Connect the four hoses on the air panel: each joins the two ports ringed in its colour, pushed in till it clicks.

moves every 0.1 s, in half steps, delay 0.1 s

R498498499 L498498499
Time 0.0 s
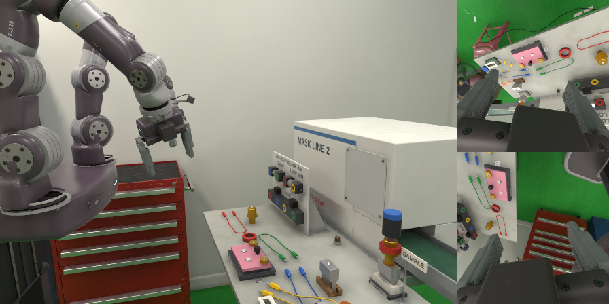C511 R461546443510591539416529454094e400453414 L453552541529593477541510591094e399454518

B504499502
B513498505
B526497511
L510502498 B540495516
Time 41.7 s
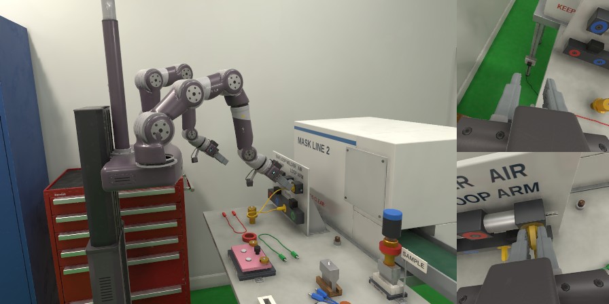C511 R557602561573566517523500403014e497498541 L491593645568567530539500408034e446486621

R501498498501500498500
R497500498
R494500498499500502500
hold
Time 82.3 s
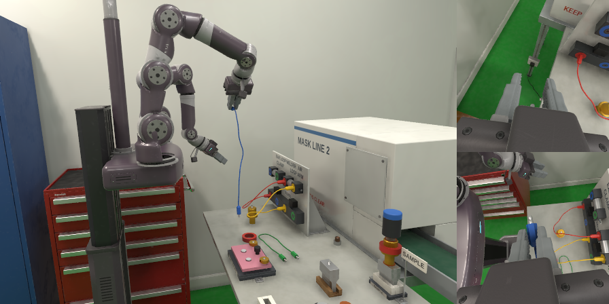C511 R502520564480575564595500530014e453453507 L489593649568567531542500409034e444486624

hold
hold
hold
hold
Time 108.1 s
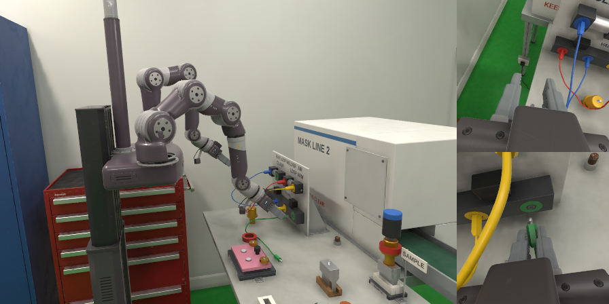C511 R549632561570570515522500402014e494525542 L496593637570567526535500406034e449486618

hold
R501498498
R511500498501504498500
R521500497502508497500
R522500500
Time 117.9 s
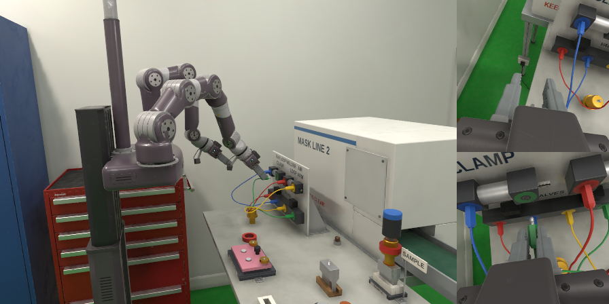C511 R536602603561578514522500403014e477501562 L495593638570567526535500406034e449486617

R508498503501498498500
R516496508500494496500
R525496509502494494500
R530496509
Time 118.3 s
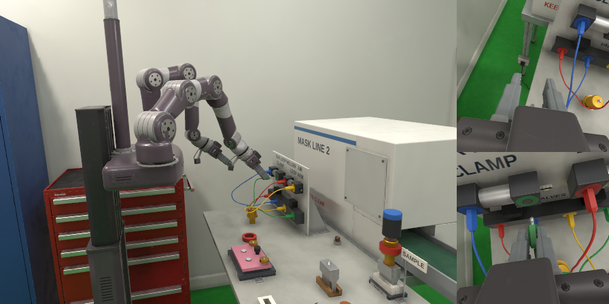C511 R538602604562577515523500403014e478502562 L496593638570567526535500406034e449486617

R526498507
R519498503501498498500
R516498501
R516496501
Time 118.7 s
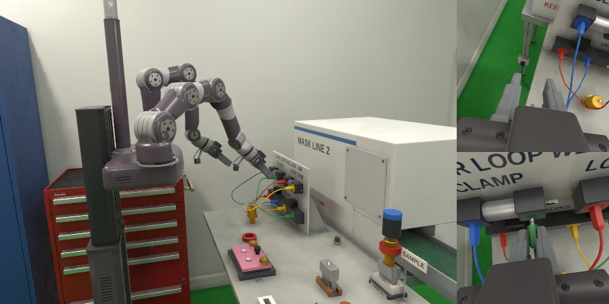C511 R544602606564575516525500403014e481504562 L496593638570567526535500406034e449486617

R521494504502500497500
R526494507502500494500
R528494508503500492500
R532494509
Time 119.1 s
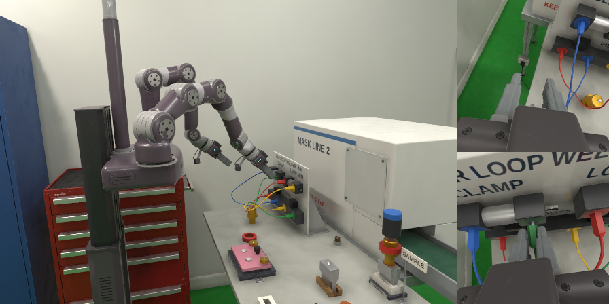C511 R546602606564575516525500403014e482505562 L495593637570566526535500406034e449486617

R534490510
R534488510503500492500
R525494506
R522496507
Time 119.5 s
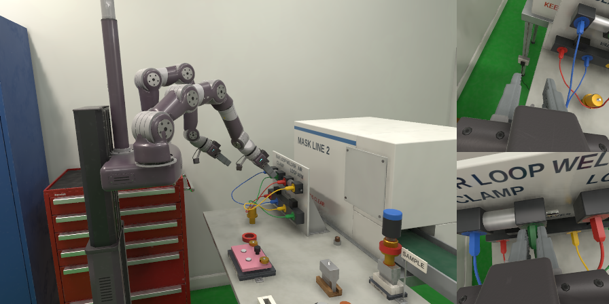C511 R547601606564575516525500403014e483506561 L495592637570566526535500406034e449486617

R512498503502500497500
R502498501501500498500
R497500501500500500500
R496500500
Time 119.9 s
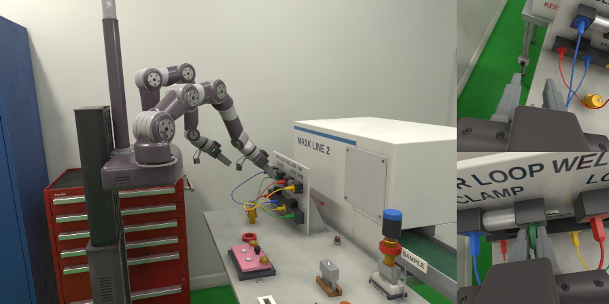C511 R547601606564575516525500403014e482505562 L495593637570566526535500406034e449486617

R496500500502498501500
hold
hold
hold
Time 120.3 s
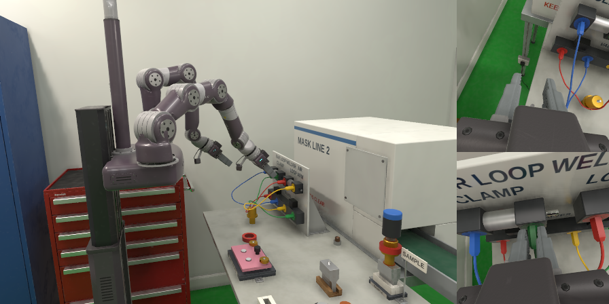C511 R547601606564575516525500403014e482505561 L496593637570567526535500406034e449486617

hold
R496500500499500502519
hold
hold
hold
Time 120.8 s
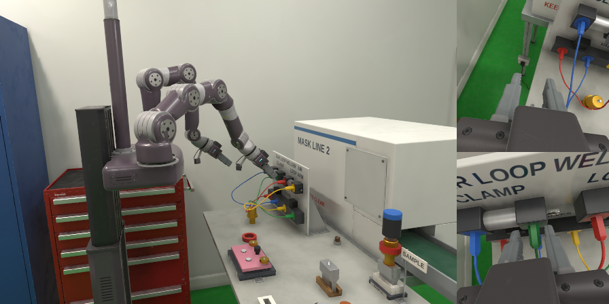C511 R547602607564575516525500403033e482505562 L496593638570567526535500406034e449486617

R496496495
R486486489
R472474477501502498500
R461464454
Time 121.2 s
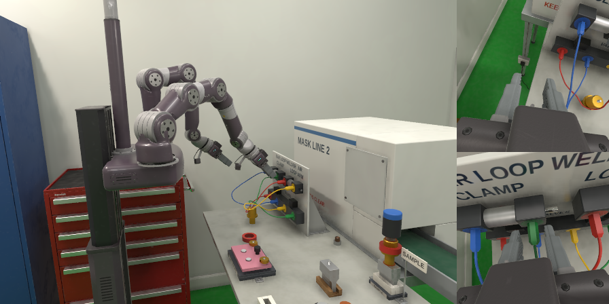C511 R545600605564575516525500403033e482504561 L496593638570567526535500406034e449486617

R457462430501504498500
R463470405501504498500
R471482389501504498500
R481492381501506498500
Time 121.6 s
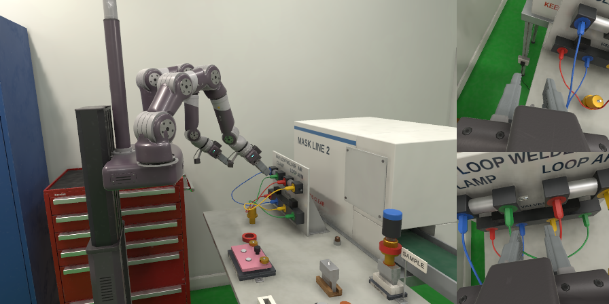C511 R537594590565574516523500403033e477493554 L495593638570567526535500406034e449486617

R487496380499506497500
R490500379499504497500
R490502379499504497500
R490502379500506496500
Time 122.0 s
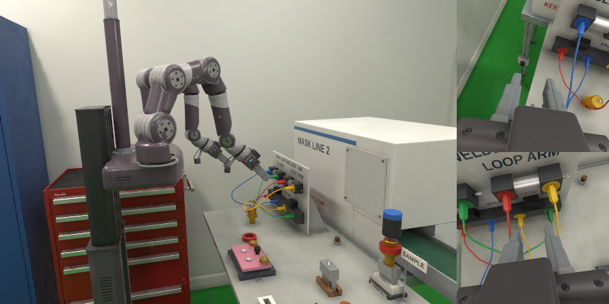C511 R535593566567573514520500402033e477487542 L496593638570567526535500406034e449486617

R489502381500508496500
R489502381
R487502380499506497500
R487502380500508496500
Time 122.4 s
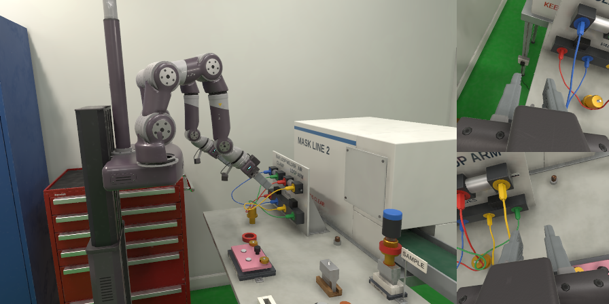C511 R533594544569571512517500401033e479485529 L496593637570567526535500406034e449486617

R486500382500510496500
R485498383500510496500
R484496385500508496500
R483494389500508496500
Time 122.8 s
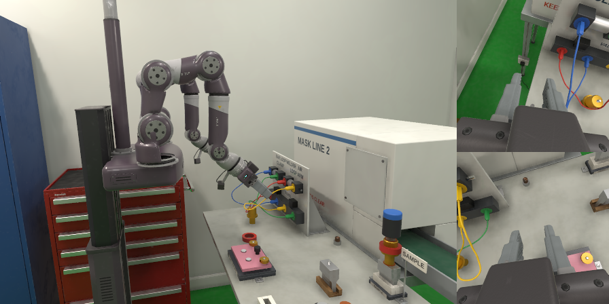C511 R529594516572569509511501401033e482485513 L496593637570567526535500406034e449486617

R486492400499506494500
R488494423499506494500
R491494447
R497496472
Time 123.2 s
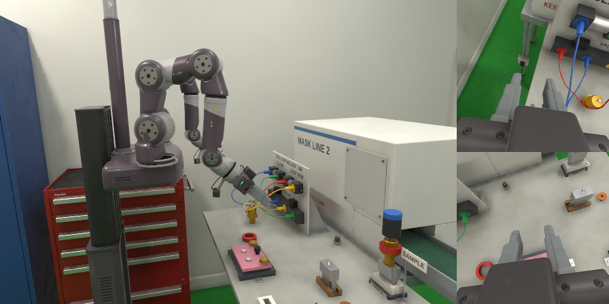C511 R526593498574567506508500400033e481486496 L496593637570567526535500406034e449486617

Re481498500
Re485500505
hold
hold
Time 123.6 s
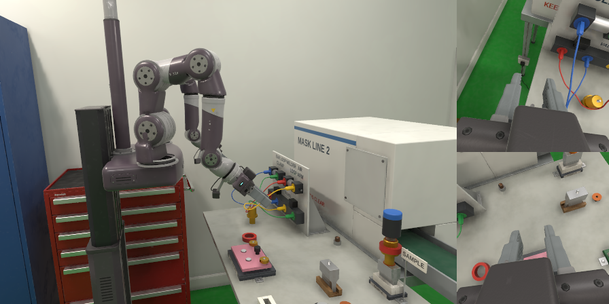C511 R526593496574567505507500400033e479485494 L496593637570567526535500406034e449486617

hold
hold
hold
hold
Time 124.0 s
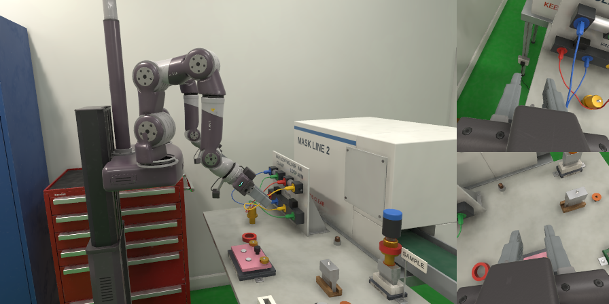C511 R526593495574567505507500400033e479485494 L496593637570567526535500406034e449486617

hold
hold
hold
hold
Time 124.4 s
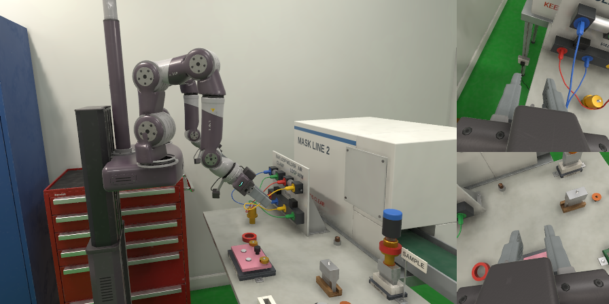C511 R526593495574567505507500400033e479485494 L496593637570567526535500406034e449486617

done
